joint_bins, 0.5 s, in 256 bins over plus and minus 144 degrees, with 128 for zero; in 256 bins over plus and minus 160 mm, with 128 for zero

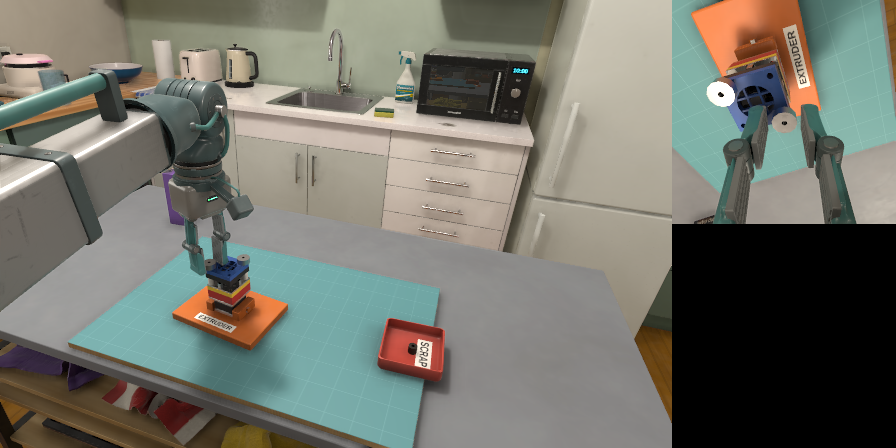R joints -4 96 102 102 0 -97 -65, 707 47 921, 0 0 -100, -93 37 0, 27. Torso joints 585. Camera 258 -292 1271, 85 26 -47, 31 -95 4

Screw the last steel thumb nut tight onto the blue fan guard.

128 128 128 128 128 128 91 72 128
